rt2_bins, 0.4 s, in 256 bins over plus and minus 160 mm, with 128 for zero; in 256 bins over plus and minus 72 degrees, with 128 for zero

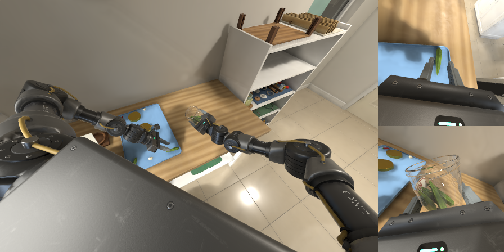R 580 211 148, 51 81 -30, 80 -32 50, 82. L 369 291 62, 33 -60 -73, -78 -60 14, 34. Base. Head 26 53. Camera 117 33 720, 54 26 -80, 43 -90 0

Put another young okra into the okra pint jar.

0 128 128 128 128 128 128 93 132 124 104 128 128 127 177 128 128 128 128 128
